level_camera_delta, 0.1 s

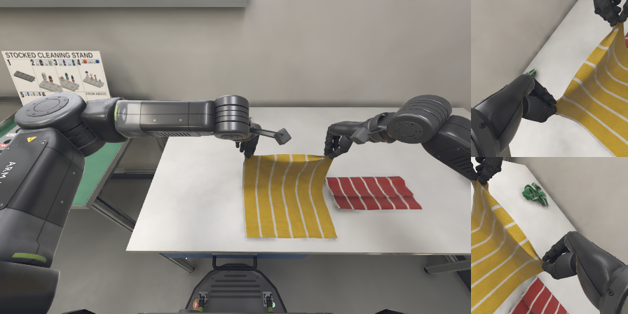R 295 396 354, 0 100 -1, -35 1 94, 0, tips 16 36 124, 22 49 125, 4 49 125, -12 47 121, -27 49 110. L 44 397 356, -1 100 -1, -38 -1 -92, 0, tips 15 -36 124, 21 -49 125, 4 -47 125, -12 -47 122, -27 -48 109. Base. Head 0 47. Camera 1372, 0 76 65, 100 0 0

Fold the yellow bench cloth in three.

R500522524501502500500t500509497i499495498m500498499l500500500 L500523524500498500500t501490497i499506498m500501500r500499500l500500500 B500500500
